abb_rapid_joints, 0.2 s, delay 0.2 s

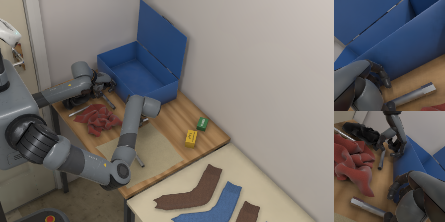R joints 41 27 -46 88 68 -59 -32, 572 33 828, 2 9 -100, 20 98 9, 12, tips 17 26 108, 26 66 109, 6 44 74, -13 41 67. L joints -1 14 -16 114 -9 -76 35, 532 243 831, 5 1 -100, -96 -27 -5, 14, tips 17 -25 108, 26 -67 109, 6 -44 75, -13 -40 67. Torso joints 655. Base. Camera -135 -1134 2242, 43 57 -70, 84 -54 7
T_ROB_R: MoveAbsJ [40.7,26.6,-46.3,88.4,68.1,-59.4,-31.8], vmax, fine, tool0;
T_ROB_R: g_MoveTo 12.4;
T_ROB_R: Set_thumb [17.0,26.0,107.5];
T_ROB_R: Set_index [25.7,66.1,109.1];
T_ROB_R: Set_middle [5.6,43.6,74.4];
T_ROB_R: Set_ring [-13.1,40.6,66.5];
T_ROB_L: MoveAbsJ [-1.4,13.5,-15.7,114.3,-9.5,-75.6,35.4], vmax, fine, tool0;
T_ROB_L: g_MoveTo 13.8;
T_ROB_L: Set_thumb [17.5,-25.2,107.9];
T_ROB_L: Set_index [25.8,-67.2,108.9];
T_ROB_L: Set_middle [5.6,-43.8,75.0];
T_ROB_L: Set_ring [-13.1,-40.4,66.6];
Set_torso [654.7];
Set_base [0.0,0.0,0.0];

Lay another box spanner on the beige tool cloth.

T_ROB_R: MoveAbsJ [40.6,25.4,-47.6,85.9,67.1,-58.3,-32.8], vmax, fine, tool0;
T_ROB_R: g_MoveTo 12.7;
T_ROB_R: Set_thumb [17.0,25.5,107.6];
T_ROB_R: Set_index [25.9,66.2,109.0];
T_ROB_R: Set_middle [5.6,43.6,74.5];
T_ROB_R: Set_ring [-13.2,40.2,66.1];
T_ROB_L: MoveAbsJ [-2.3,13.2,-16.4,111.2,-10.5,-72.1,36.3], vmax, fine, tool0;
T_ROB_L: g_MoveTo 14.3;
T_ROB_L: Set_thumb [17.5,-24.8,108.2];
T_ROB_L: Set_index [25.8,-68.7,108.9];
T_ROB_L: Set_middle [5.6,-43.9,75.5];
T_ROB_L: Set_ring [-13.2,-40.4,66.4];
Set_base [-0.1,0.0,0.0];
